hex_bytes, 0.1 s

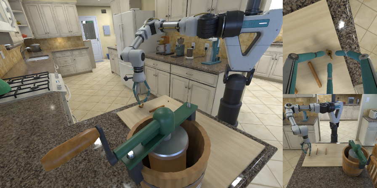R -29 437 797, 1 100 -1, 29 1 96, 37, tips 0 -24 199, 22 12 199, -22 12 199. Base. Camera 497, -2 43 90, 100 6 0

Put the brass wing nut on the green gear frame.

8018038527FD805811CAA80080E80980080080080F7F4805800800800
